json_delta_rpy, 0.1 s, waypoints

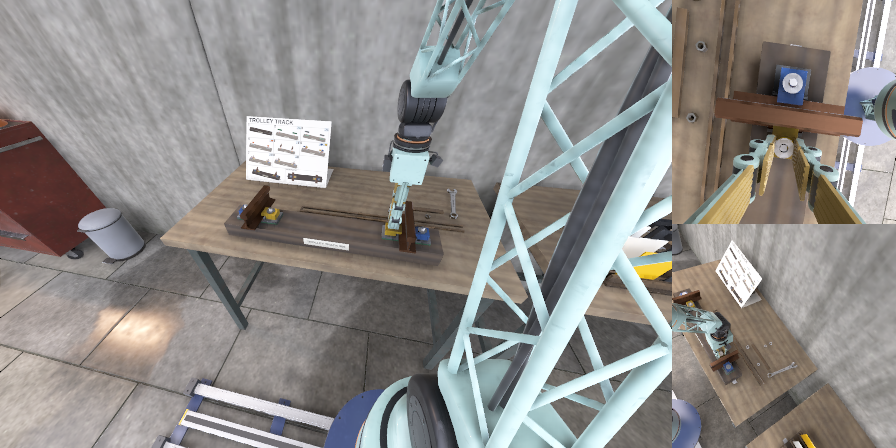R 513 -180 131, 0 0 -100, -86 51 0, 27. Base. Head -20 42. Camera 59 182 597, 70 -25 -66, -34 -94 0

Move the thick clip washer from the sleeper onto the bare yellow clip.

{"arm": {"position": {"x": 0.5, "y": -0.1, "z": -11.0}, "rotation": {"roll": 0.1, "pitch": 0.0, "yaw": -0.1}, "grip": 0.00}, "base": {"forward": -0.2, "left": -0.2, "turn_left": 0.0}, "head": {"pan": 0.6, "tilt": -0.1}}
